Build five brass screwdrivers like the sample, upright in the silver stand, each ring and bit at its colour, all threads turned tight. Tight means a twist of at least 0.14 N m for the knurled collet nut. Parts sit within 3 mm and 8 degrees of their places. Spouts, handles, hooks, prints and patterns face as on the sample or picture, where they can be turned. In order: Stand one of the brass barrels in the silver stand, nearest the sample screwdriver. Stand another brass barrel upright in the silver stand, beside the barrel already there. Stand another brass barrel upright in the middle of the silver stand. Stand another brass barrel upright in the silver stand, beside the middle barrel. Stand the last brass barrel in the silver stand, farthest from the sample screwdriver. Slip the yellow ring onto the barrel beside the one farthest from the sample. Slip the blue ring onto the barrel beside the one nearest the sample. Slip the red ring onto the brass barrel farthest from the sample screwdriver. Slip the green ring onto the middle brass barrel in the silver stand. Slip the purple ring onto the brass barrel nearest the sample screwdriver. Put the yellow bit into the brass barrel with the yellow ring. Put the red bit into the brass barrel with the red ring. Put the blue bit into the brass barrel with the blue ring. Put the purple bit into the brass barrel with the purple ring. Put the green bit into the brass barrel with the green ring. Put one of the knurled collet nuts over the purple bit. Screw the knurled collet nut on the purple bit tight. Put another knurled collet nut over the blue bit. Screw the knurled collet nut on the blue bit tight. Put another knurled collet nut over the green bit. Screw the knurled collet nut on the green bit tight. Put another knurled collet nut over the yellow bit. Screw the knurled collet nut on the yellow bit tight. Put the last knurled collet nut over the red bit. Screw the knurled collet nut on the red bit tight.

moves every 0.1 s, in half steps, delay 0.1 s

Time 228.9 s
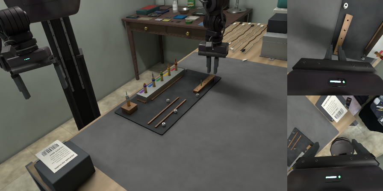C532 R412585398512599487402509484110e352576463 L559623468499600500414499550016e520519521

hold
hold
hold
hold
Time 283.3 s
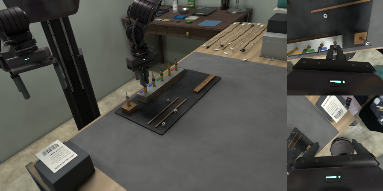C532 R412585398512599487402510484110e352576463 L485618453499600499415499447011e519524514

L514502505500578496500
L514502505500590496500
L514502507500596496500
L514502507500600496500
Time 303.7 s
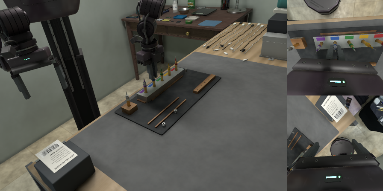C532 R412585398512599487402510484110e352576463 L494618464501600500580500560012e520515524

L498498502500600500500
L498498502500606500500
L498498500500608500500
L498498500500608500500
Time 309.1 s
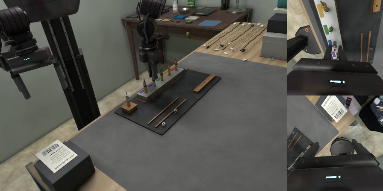C532 R412585398512599487402510484110e352576463 L494618464500600500560500420021e520514524

L498498500500392500500
L498498502500392500500
L498498502500392500500
L496498502500392500500
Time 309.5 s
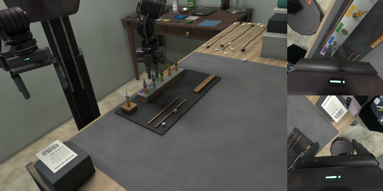C532 R412585398512599487402510484110e352576463 L494618464500600500599500490021e520515524

L498498500500394500489
L498500502500414500500
L498500502500440500500e502496496
L498498500498468500500
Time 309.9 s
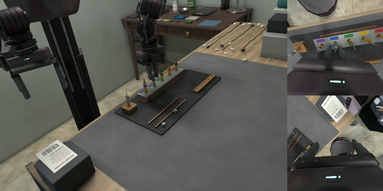C532 R412585398512599487402510484110e352576463 L494618464500600500579500561021e520515525

hold
L496498502500498500500
hold
hold
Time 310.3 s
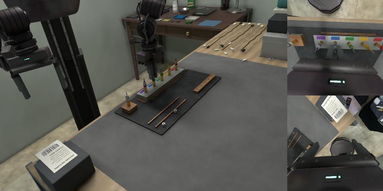C532 R412585398512599487402510484110e352576463 L494618464500600500569500572012e520515524

hold
L498498500500532500500
L498498500500564500500
L498498500500586500500
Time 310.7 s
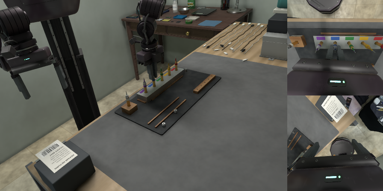C532 R412585398512599487402510484110e352576463 L494618464500600500576500565012e520515524

L498498502500600500500
L498498502500606500500
L498498500500608498500
L498496500500608498500
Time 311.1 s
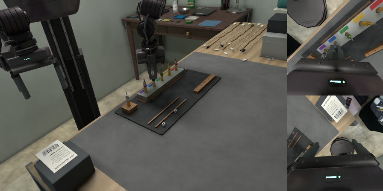C532 R412585398512599487402510484110e352576463 L494618464500600500600500498012e520515524

L498496500500608500500
L498498502500608500500
L498498502498608500500
L498498502498606500500
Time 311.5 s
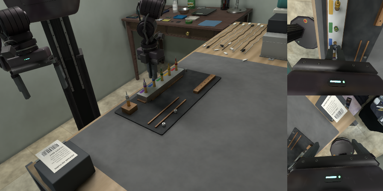C532 R412585398512599487402510484110e352576463 L494618464500600500566500425012e520515524

L498498500500606498500
L498498500500608498500
L498498500500608500500
L498498500500608500500e502494494
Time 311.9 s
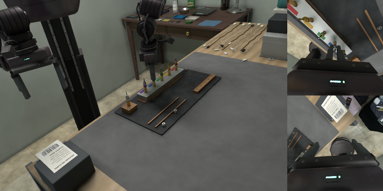C532 R412585398512599487402510484110e352576463 L494618464500600500490500400012e520515524

L498498500498608500500
L498498500498608500500
L498498502500608498500
L498498502500608498500
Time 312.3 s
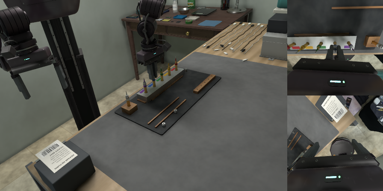C532 R412585398512599487402510484110e352576463 L494618464500600500420500440012e520514524

L498498502500608500500
L498498502500608500500
L498498502500608500500
L498498502500608500500
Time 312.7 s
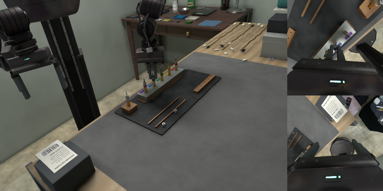C532 R412585398512599487402510484110e352576463 L494618464500600500402500518012e520514524

L498498502500608498500
L498498500500608498500
L498498500500604500500
L498498500500588500500
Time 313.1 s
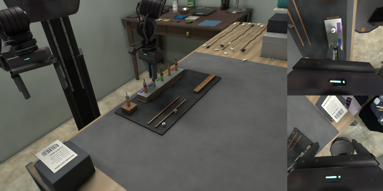C532 R412585398512599487402510484110e352576463 L494618464500600500447500585012e520514523

L498498500500568500509
L498498500500542500500
L498498500500520500500
hold
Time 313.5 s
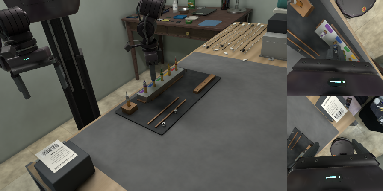C532 R412585398512599487402510484110e352576463 L494618464500600500496500600012e521514523

hold
hold
hold
hold
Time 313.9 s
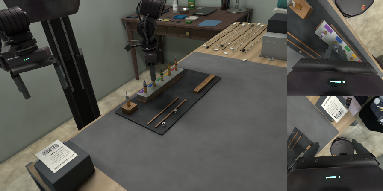C532 R412585398512599487402510484110e352576463 L494618464500600500499500600021e521514523

L498498502500466500500
L498498502500428500500
L498498502500408500500
L498498502500398498500e502498496
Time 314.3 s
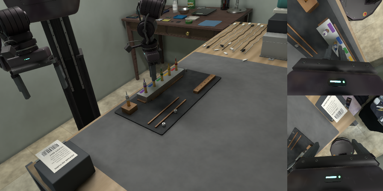C532 R412585398512599487402510484110e352576463 L494618464500600500472500596021e520514524

L498498502500392498500
L496498500498392500500
L496500502498392500500
L498498502500392500500
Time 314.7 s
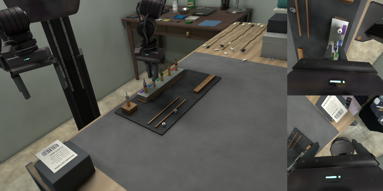C532 R412585398512599487402510484110e352576463 L494618464500600500412500547021e521514524

L498498500500392500500
L498498502500392500500
L498498502500392500500
L498498502500392500500
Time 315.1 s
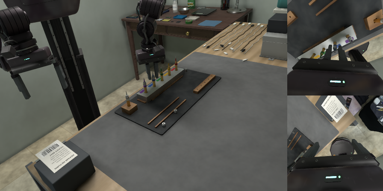C532 R412585398512599487402510484110e352576463 L494618464500600500406500467021e520514524

L498498500500392500500
L498498500500392500500
L498500502500392500500e500500496
L498498502500392498500
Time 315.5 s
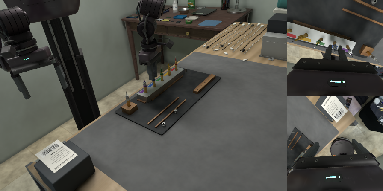C532 R412585398512599487402510484110e352576463 L494618464500600500461500408021e520515524

L498498502500392500500
L498498502500392500500
L498498502500392500500
L498498500500392500500
